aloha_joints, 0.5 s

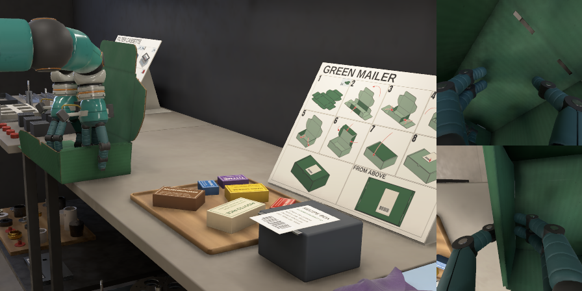R joints 99 29 -84 70 89 -89 -28, 532 -60 35, 0 -20 -98, 1 98 -20, 13, tips 0 -15 145, 12 15 147, -12 15 146. L joints 92 48 -82 84 96 -75 -88, 521 118 21, -3 -10 -99, 79 61 -9, 70, tips 0 44 143, 12 -43 145, -12 -43 146. Torso joints 467. Base. Camera 46 -1297 385, 53 81 -23, 84 -55 1
[1.612, 0.837, -1.430, 1.467, 1.680, -1.303, -1.540, 0.55, 0.000, 0.044, 0.143, 0.012, -0.043, 0.145, -0.012, -0.043, 0.146, 1.734, 0.511, -1.469, 1.226, 1.550, -1.561, -0.485, 0.10, 0.000, -0.015, 0.145, 0.012, 0.015, 0.147, -0.012, 0.015, 0.146, 0.467, 0.000, 0.000, 0.000]

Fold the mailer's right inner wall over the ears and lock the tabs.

[1.602, 0.833, -1.429, 1.458, 1.690, -1.300, -1.554, 0.56, 0.000, 0.044, 0.145, 0.012, -0.043, 0.145, -0.012, -0.043, 0.146, 1.741, 0.512, -1.467, 1.224, 1.551, -1.565, -0.487, 0.05, 0.000, -0.011, 0.145, 0.012, 0.009, 0.146, -0.012, 0.011, 0.146, 0.466, 0.000, 0.000, 0.000]
